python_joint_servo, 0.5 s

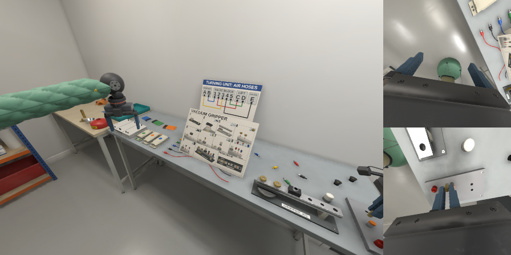R joints -54 48 71 134 79 -112 -44, 277 -678 106, 0 -1 -100, 74 -67 0, 11. L joints 98 49 -86 107 -82 98 -121, 743 217 259, 0 0 -100, 0 -100 0, 110. Torso joints 638. Base. Camera 146 -17 573, 86 -14 -50, -16 -99 0
right.servo_j([-0.949, 0.845, 1.246, 2.336, 1.374, -1.959, -0.773])
right.gripper.move(0.011)
left.servo_j([1.719, 0.848, -1.507, 1.864, -1.428, 1.708, -2.112])
left.gripper.move(0.110)
torso.move(0.638)
base.move(0.000, 0.000, 0.000)

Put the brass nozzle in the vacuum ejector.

right.servo_j([-0.864, 1.093, 1.104, 2.452, 1.507, -1.916, -0.373])
right.gripper.move(0.000)
left.servo_j([1.720, 0.849, -1.507, 1.866, -1.427, 1.708, -2.111])
